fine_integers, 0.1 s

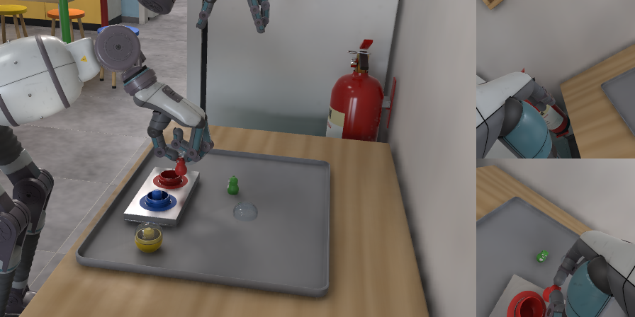R 588 -378 841, 0 0 -100, 98 -17 1, 3, tips 24 41 134, 27 71 136, 9 56 78. L 661 -34 1048, 0 0 -100, -100 0 0, 119, tips 21 14 152, 30 -130 154, 6 -130 154. Camera 719 -1364 1324, -2 90 -43, 100 4 5
58800,-37758,84073,24034,20161,42,272,2421,4060,13422,2690,7122,13598,884,5623,7825,66104,-3356,104796,22201,-22206,-3,11900,2137,1351,15194,2993,-12958,15360,580,-13009,15449

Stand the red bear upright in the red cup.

56747,-36129,83541,24096,20231,-30,0,2424,4752,13144,2792,6444,13272,887,5562,7884,66118,-3362,104790,22212,-22214,-8,11900,2137,1351,15194,2993,-12958,15361,580,-13009,15449
